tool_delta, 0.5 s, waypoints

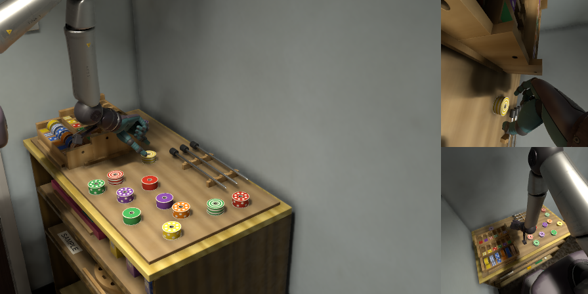R -228 726 1391, 68 73 -2, -1 4 100, 44, tips 15 7 124, 16 87 125, 6 44 74, -10 40 66, -21 40 59. Base. Camera 784, 0 46 89, 100 0 0

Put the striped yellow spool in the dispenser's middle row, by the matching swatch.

R506498503500476495501t500500500i500501501m500500500r500501500l500500500 B500500500
